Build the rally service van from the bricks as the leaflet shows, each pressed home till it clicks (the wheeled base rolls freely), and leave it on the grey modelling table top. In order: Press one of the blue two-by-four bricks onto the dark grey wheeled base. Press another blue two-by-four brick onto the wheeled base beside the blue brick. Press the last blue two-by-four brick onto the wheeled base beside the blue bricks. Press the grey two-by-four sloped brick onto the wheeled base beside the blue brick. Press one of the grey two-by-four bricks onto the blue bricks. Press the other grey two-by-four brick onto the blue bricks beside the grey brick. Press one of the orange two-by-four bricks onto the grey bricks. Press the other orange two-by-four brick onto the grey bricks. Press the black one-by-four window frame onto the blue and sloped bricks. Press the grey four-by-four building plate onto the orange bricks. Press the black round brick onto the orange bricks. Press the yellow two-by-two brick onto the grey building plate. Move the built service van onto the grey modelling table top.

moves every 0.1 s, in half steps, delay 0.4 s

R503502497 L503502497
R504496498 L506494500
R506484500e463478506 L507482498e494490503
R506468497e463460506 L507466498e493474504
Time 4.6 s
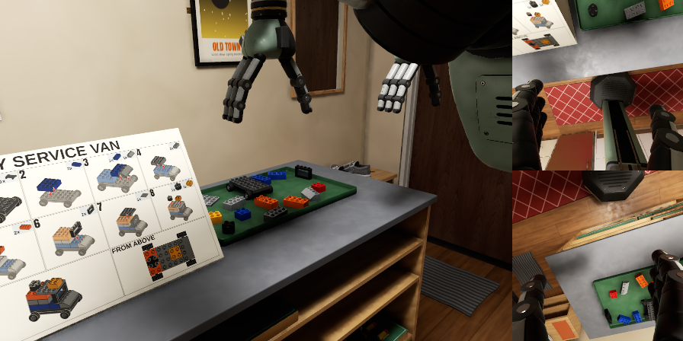C517 R589526452501600501410501456126t500425645i523574647m500574647r477574647e666444447 L505521408500600500590500544126t500576645i523426647m500426647r477426647e474433342

R506454497e462450505 L507454498e494466503
R506450497e462448502 L507450498e496464502
R504456498e462452505 L506454500e494466503
R504460498e461454507 L504460498e493468504
R504462498e461454507 L504462498e493468504
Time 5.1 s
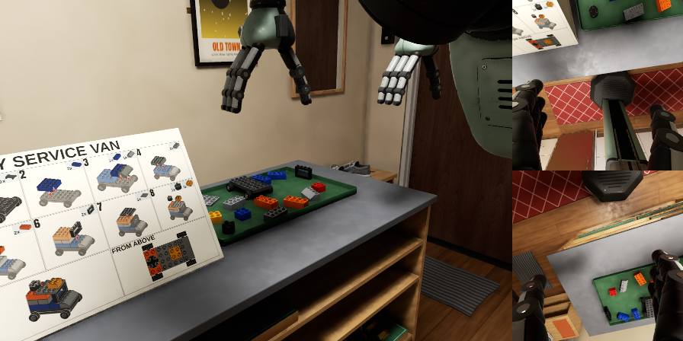C517 R589519452501600500410501456126t500425645i523574647m500574647r477574647e666437447 L505514408500600500590500544126t500576645i523426647m500426647r477426647e474427341

R504466498e459456508 L507466498e492470506
R504480498e459468511 L507480498e492480509
hold
hold
hold
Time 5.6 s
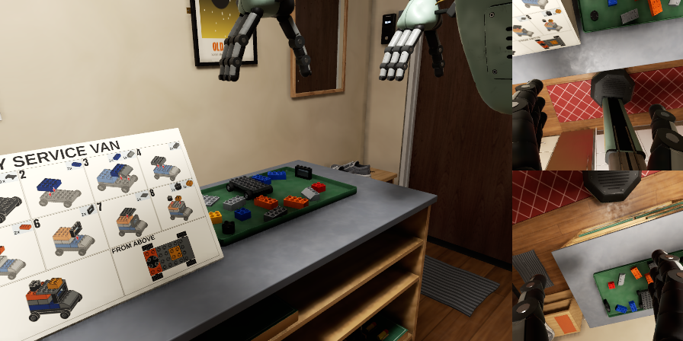C517 R589507452501600500410501456126t500425645i523574647m500574647r477574647e667426447 L505502408500600500590500544126t500576645i523426647m500426647r477426647e474415341

hold
R506500497 L507498498
B500500502
B501499509
B503497518
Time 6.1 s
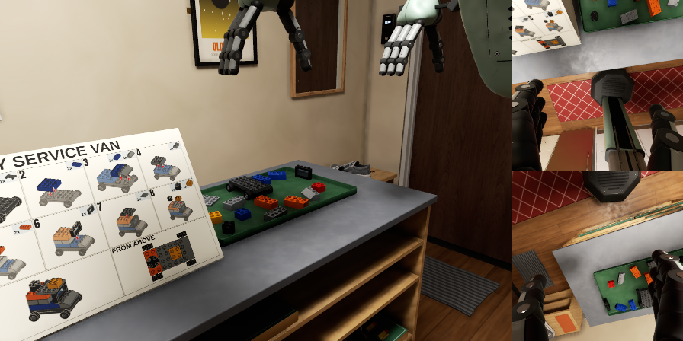C517 R589507452501600500410501456126t500425645i523574647m500574647r477574647e666424447 L505502408500600500590500544126t500576645i523426647m500426647r477426647e474414342

B504496527
B505495536
B507494545
B508493552
B507492558
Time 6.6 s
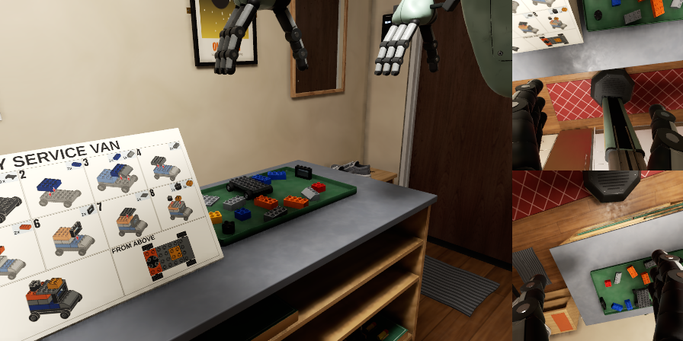C517 R583506452501600500413501451126t500425645i523574647m500574647r477574647e661424452 L502501404500600500587500549126t500576645i523426647m500426647r477426647e474414337

B508491564
B510490571
B512490577
B513490579
B513490579
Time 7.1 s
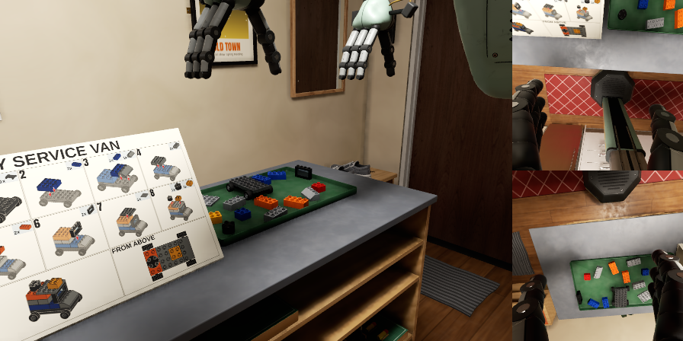C517 R561508455501600500424500435126t500425645i523574647m500574647r477574647e636423466 L491502391499600500575501566126t500576645i523426647m500426647r477426647e477415312

B511490581
B510490581
B509490582
B508491579
B507491575
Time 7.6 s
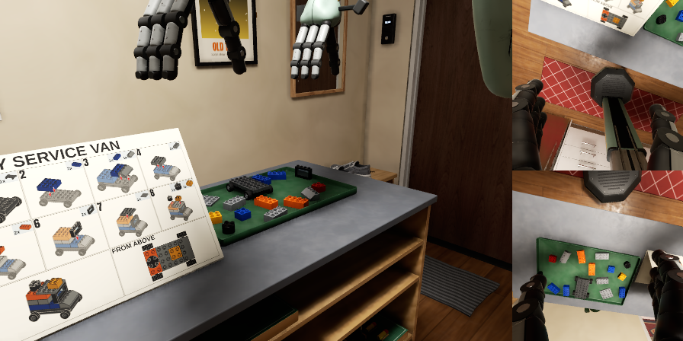C517 R529507446500600501447501415126t500425645i523574647m500574647r477574647e595423479 L481501364499600500553500585126t500576645i523426647m500426647r477426647e489415285

B507489571
B509490562
B511492552
B510492544
B508493536
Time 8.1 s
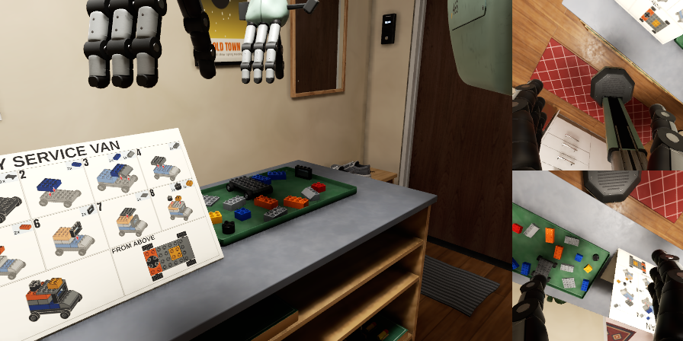C517 R502506425500600501473501404126t500425645i523574647m500574647r477574647e553422476 L479501333500600501527499596126t500576645i523426647m500426647r477426647e509416260

B507496528
B505498518
B502500508
hold
hold
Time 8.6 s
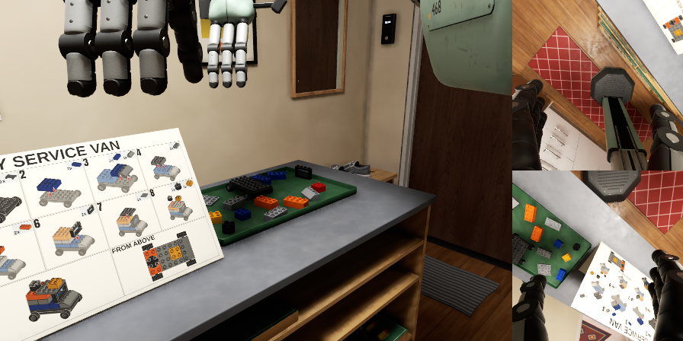C517 R489507415500600500489501401126t500425645i523574647m500574647r477574647e531423471 L481501321500600500511500599126t500576645i523426647m500426647r477426647e522416252

hold
hold
hold
hold
hold
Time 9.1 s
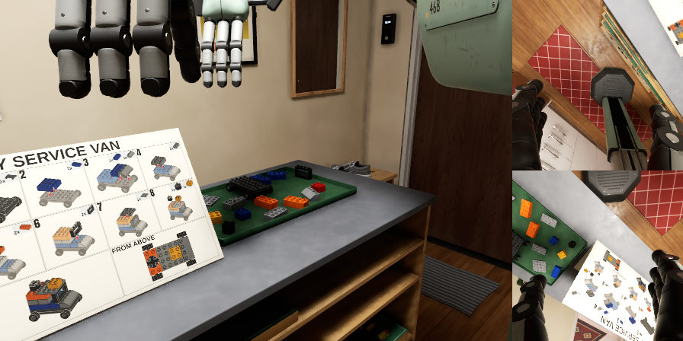C517 R488506413500600501490501400126t500425645i523574647m500574647r477574647e529423471 L482501319499600500510500600126t500576645i523426647m500426647r477426647e523416251

hold
hold
R504502499 L504502499
E490500
E466500
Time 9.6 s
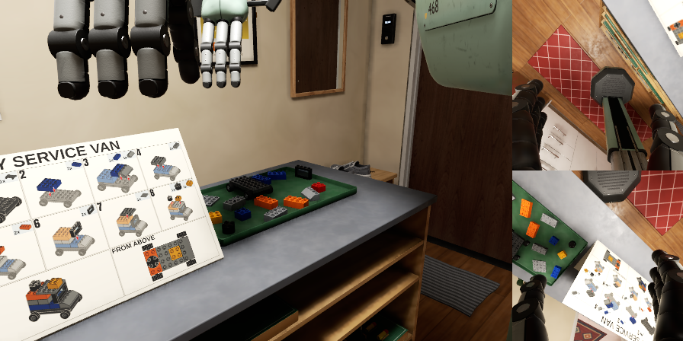C517 R488507413500600501490501400126t500425645i523574647m500574647r477574647e529423471 L481501318500600500510500600126t500576645i523426647m500426647r477426647e523416251

R503500495 E434500
E402501
E377501
E362501
E360501
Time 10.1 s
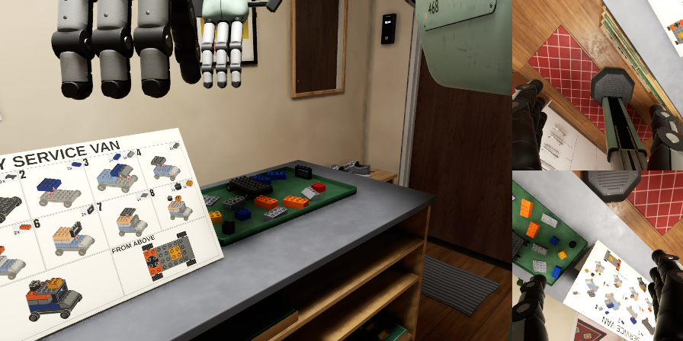C517 R488507413500600501490501400126t500425645i523574647m500574647r477574647e529423471 L481501319500600500510500600126t500576645i523426647m500426647r477426647e523416251

E370501
E392501
E424500
hold
hold
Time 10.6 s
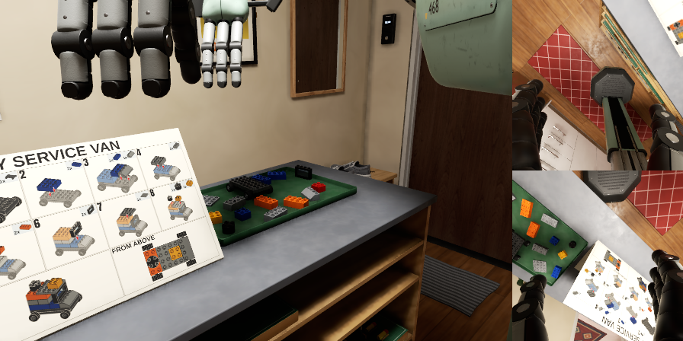C517 R488507413500600501490501400126t500425645i523574647m500574647r477574647e530423471 L481501319500600500510500600126t500576645i523426647m500426647r477426647e523416251

hold
hold
hold
hold
hold
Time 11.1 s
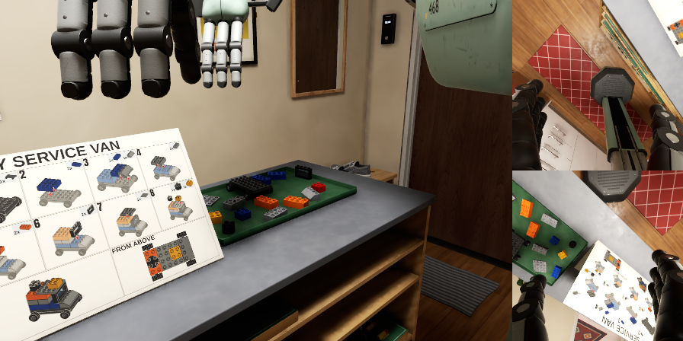C517 R488507413500600501490501400126t500425645i523574647m500574647r477574647e529423471 L481501319500600500510500600126t500576645i523426647m500426647r477426647e523416251

hold
R501500498
R499498507502502501500
R496496517503504503500
R493494528503504503500e516500515
R490492538503504503500e522496518
R488488547505506504500e525494520
R486486558503508505500e529494521
R487484567503508505500e532494524
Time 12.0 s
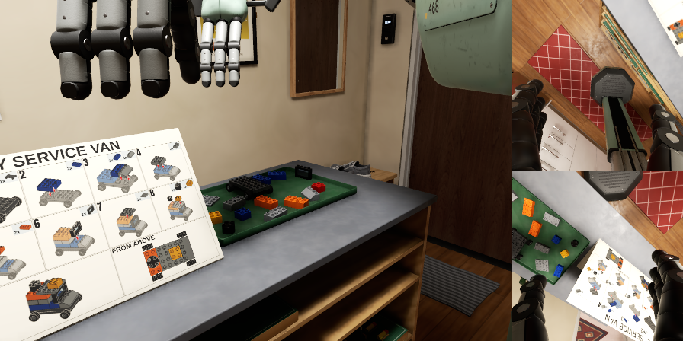C517 R487506417499600502488502401126t500425645i523574647m500574647r477574647e532422472 L481501319500600500510500600126t500576645i523426647m500426647r477426647e523416251

R490482576506510505500e537494525
R494480587506512505500e540496524
R499480594505512507500e543498527
R502478602505512507500e547498528
R510480606503514505500e547500525
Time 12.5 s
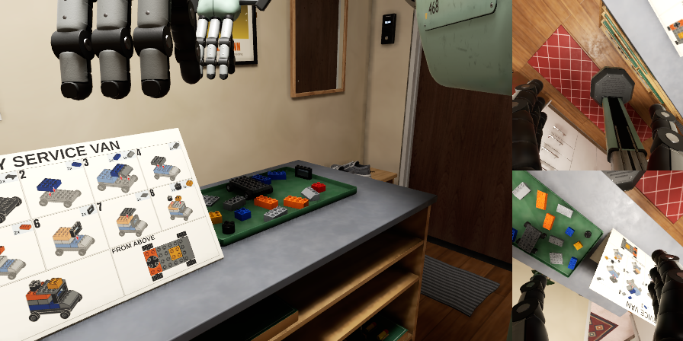C517 R482502434496600505482505402126t500425645i523574647m500574647r477574647e542418478 L481501319500600500510500600126t500576645i523426647m500426647r477426647e523416251

R517482612501514506500e550504525
R525486613501514506500e548510526
R532490616501514506500e547514525
R539496617499512504500e547518525
R545502616498512506500e545522524
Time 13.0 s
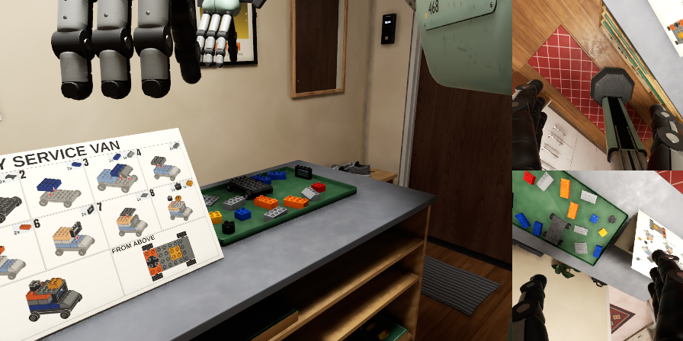C517 R482497463491599509469506405126t500425645i523574647m500574647r477574647e560416487 L481501319500600500510500600126t500576645i523426647m500426647r477426647e523416251

R551508618497514507500e544526522
R556516615497512507500e540530520
R562524612498512506500e533532519
R566534603498510506500e527534517
R567546593496508505500e520532514
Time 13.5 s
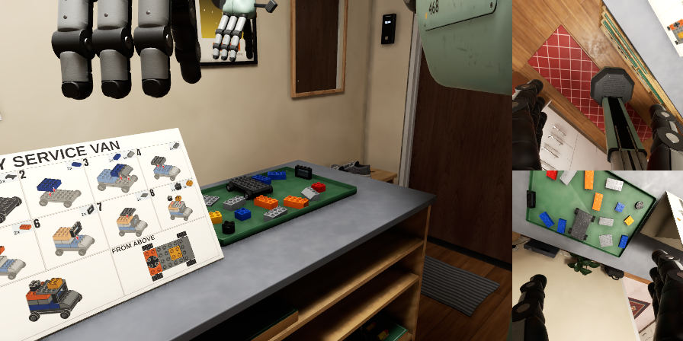C517 R491495496487599507458501409126t500425645i523574647m500574647r477574647e579423495 L481501319500600500510500600126t500576645i523426647m500426647r477426647e523416251

R567558583496506502500
R563566572496504502500
R559578558497500500500e495548516
R553584543497496500500e485556519
R547590531497494497500e477574522
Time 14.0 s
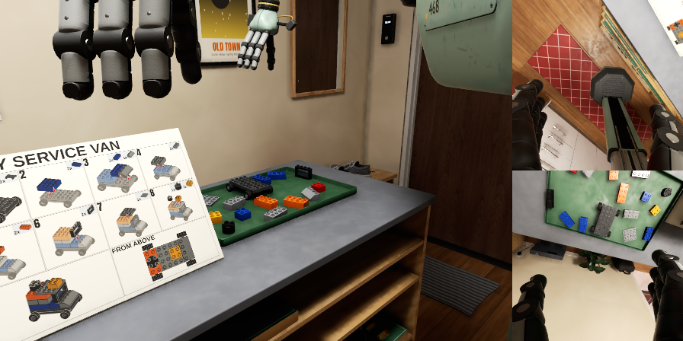C517 R506505525482598503451493413126t500425645i523574647m500574647r477574647e594436501 L482501319500600500510500600126t500576645i523426647m500426647r477426647e523417251

R539590521498492496500e466586524
R528590513498488496500e457588522
R519586505498484496500e451588519
R513582500498484496500e444590519
R507574495501484496500e437586514
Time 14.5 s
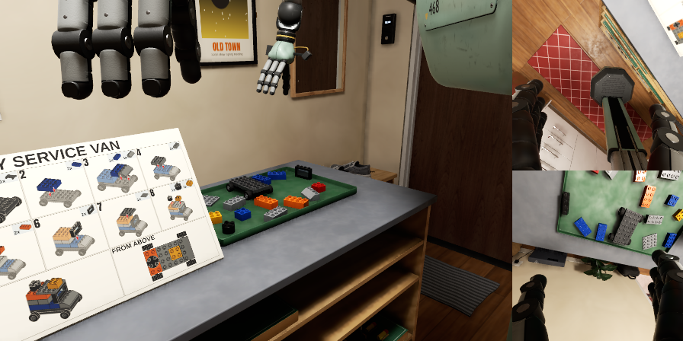C517 R518527540482598497453488413126t500425645i523574647m500574647r477574647e599448504 L481501319500600500510500600126t500576645i523426647m500426647r477426647e523416251

R501566493503482497500
R498558493503482497500
R498552493504482495500
R493544492504480495500e429564502
R492536494505480497500e430556500
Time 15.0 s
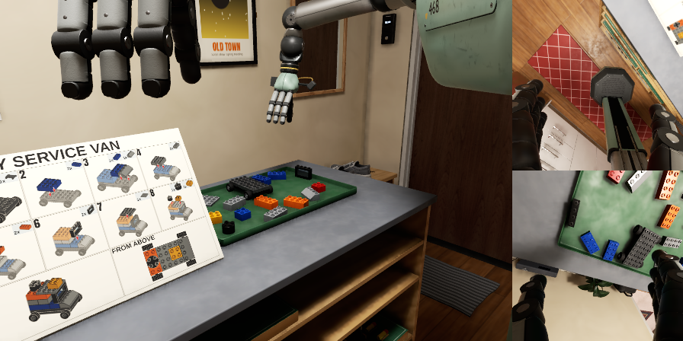C517 R521550542487599490466487407126t500425645i523574647m500574647r477574647e593461506 L481501319500600500510500600126t500576645i523426647m500426647r477426647e523417251

R490526497507482495500e427546498
R494522498507484495500e431538496
R489512501507486498500e431528496
R493512499505486497500e431526493
R493510499505488497500e431524493
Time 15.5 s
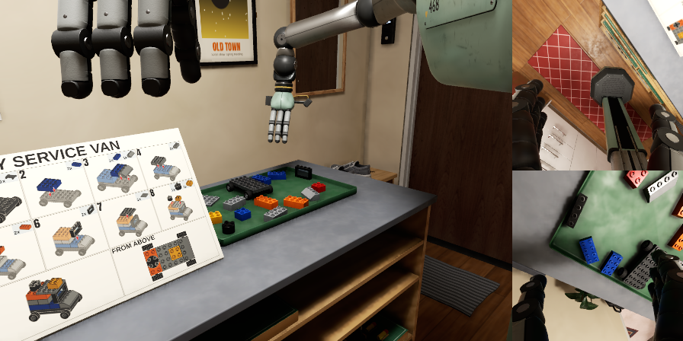C517 R519563542494599490484489402126t500425645i523574647m500574647r477574647e584469507 L481501319500600500510500600126t500576645i523426647m500426647r477426647e523416251

R496508499505490497500e433520494
R498504499504492498500
R500504497503492497500
R503502497
hold
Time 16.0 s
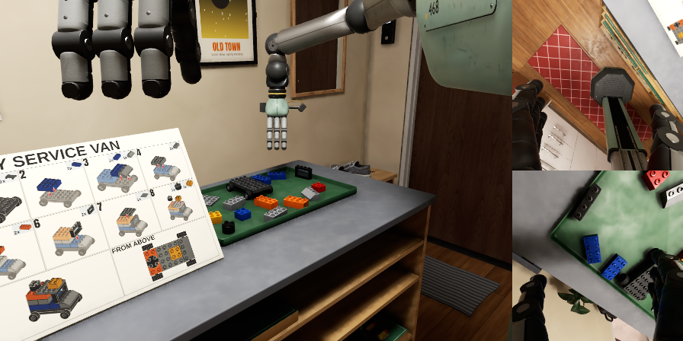C517 R515566543498600494496494400126t500425645i523574647m500574647r477574647e578471507 L481501319500600500510500600126t500576645i523426647m500426647r477426647e523416251

hold
R505502494
hold
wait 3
R505500491
hold
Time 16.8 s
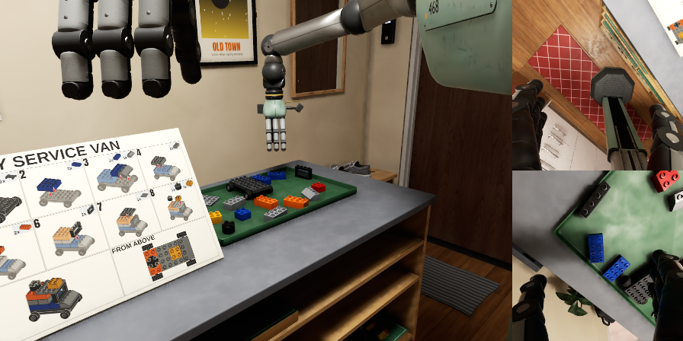C517 R514567544500600496501496400126t500425645i523574647m500574647r477574647e576472506 L481501319500600500510500600126t500576645i523426647m500426647r477426647e523416251

R506502492502498501500
hold
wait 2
Ri500502499r500502499
Ri500510496r500510496
Ri500517491r500517491
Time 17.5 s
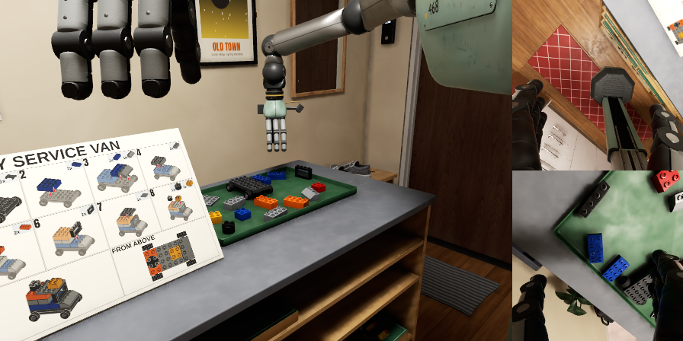C517 R515567543500600496502496400126t500425645i523574647m500574647r477574647e577472506 L481501319500600500510500600126t500576645i523426647m500426647r477426647e523416251

Ri500516491r500516491
Ri500516490r500516490
Ri500515489r500515489
hold
hold
hold
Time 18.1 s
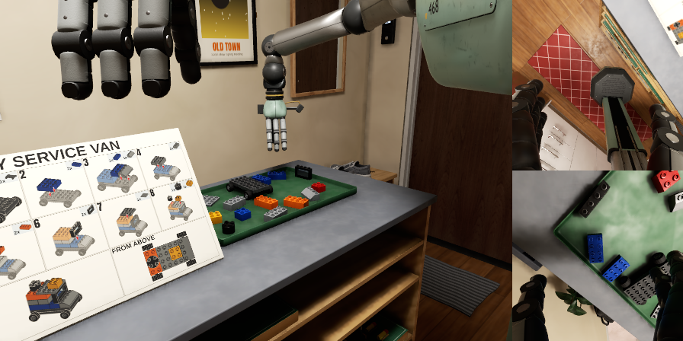C517 R514567543500600496502496400126t500425645i523591638m500574647r477591638e577472506 L481501319500600500510500600126t500576645i523426647m500426647r477426647e523416251

Rt500504500m500497500
R505504494t500507500m500493500
R505510494t500510500m500490500
R504514495t500511500m500490500
R504516495t500510500m500490500
R505518494t500508500m500489500
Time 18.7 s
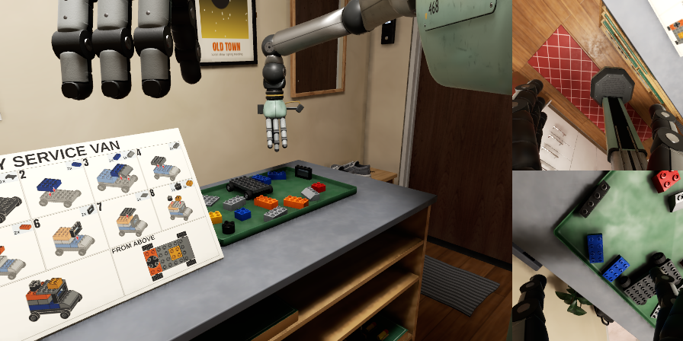C517 R514567543500600496502496400126t500426645i523602629m500572647r477602629e577472506 L481501319500600500510500600126t500576645i523426647m500426647r477426647e523416251

R505522494t500506499m500489499
R505524494t500505499m500489499
R505524494500502500500t500506500m500489500
R505524494t500507500m500489500
R505522494t500509500m500489501
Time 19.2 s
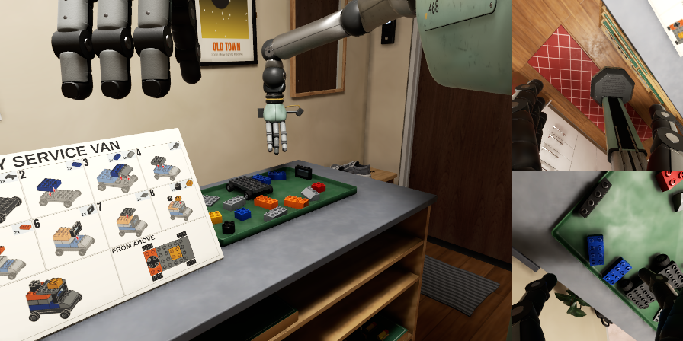C517 R515571544500600496502496400098t500440646i523602629m500556647r477602629e575473506 L481501319500600500510500600126t500576645i523426647m500426647r477426647e523416251

R506520492t500509500m500495500
R505518494t500509500m500496500
R505516494t500509500m500498500
R505512494t500509500
R505510494t500500499m500494500
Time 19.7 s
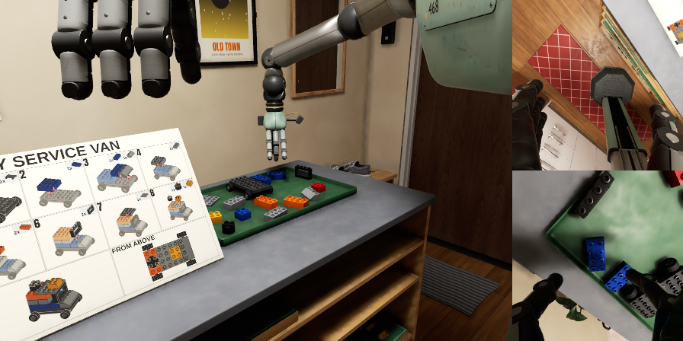C517 R515578544500600496501496400073t500449645i523602629m500540647r477602629e574475506 L481501319500600500510500600126t500576645i523426647m500426647r477426647e523416251

R505508494t500509499i500496503m500480496r500496503
R506506492t500502500i500501500m500500499r500501500
Rt500503500m500505500
hold
hold
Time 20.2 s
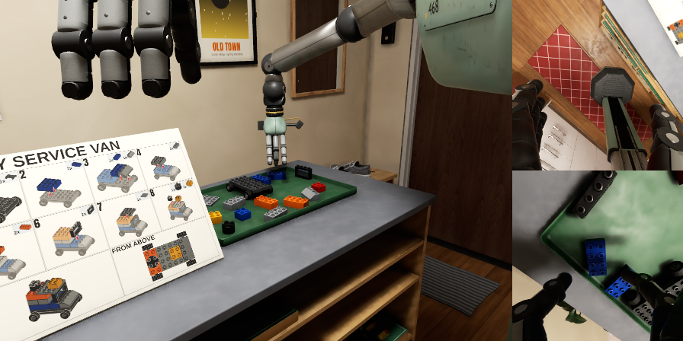C517 R514581544500600496501496400060t500458645i523602629m500535647r477602629e572477505 L481501319500600500510500600126t500576645i523426647m500426647r477426647e523416251

hold
R508514493t500502500m500498500
R509530492t500505500m500494500
R510542490t500509500m500491500
R512544492t500511500m500489500
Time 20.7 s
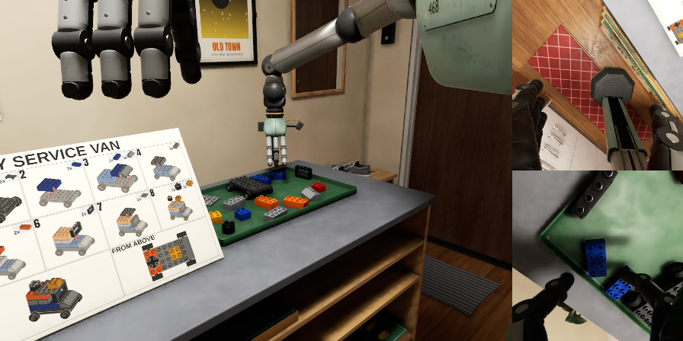C517 R514582544500600496501496400058t500461645i523603629m500536646r477603629e572477505 L481501319500600500510500600126t500576645i523426647m500426647r477426647e523416251

R511536493t500512500m500488500
R508526493t500512500m500489500
R506514492t500512500m500490500
R508504491501500498500t500504499i500499501m500495499r500499501
Rt500512495i500495504m500481492r500495504
